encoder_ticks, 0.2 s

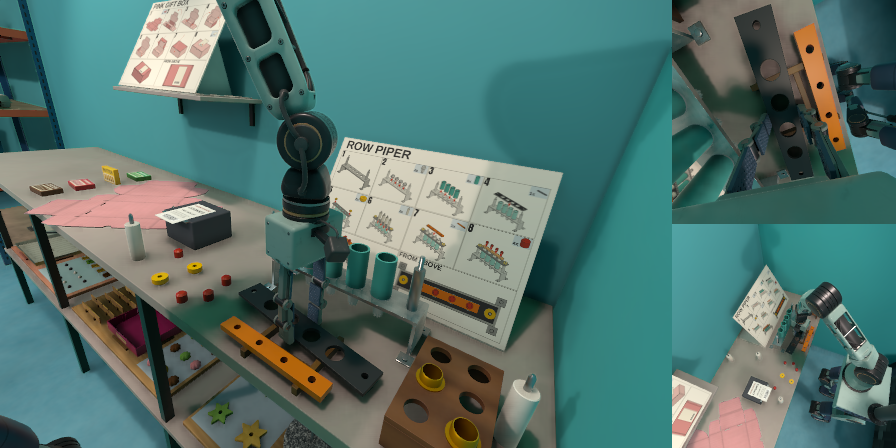R joints 11 43 -24 117 38 27 35, 394 -220 835, 0 0 -100, -99 16 -1, 47. Torso joints 398. Base. Camera 89 -453 1165, 79 48 -39, 54 -83 8
2171,2538,1773,3384,2481,2354,2448,47,398,0,0,2048

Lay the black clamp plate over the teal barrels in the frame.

2151,2512,1749,3387,2460,2381,2463,36,398,0,0,2048
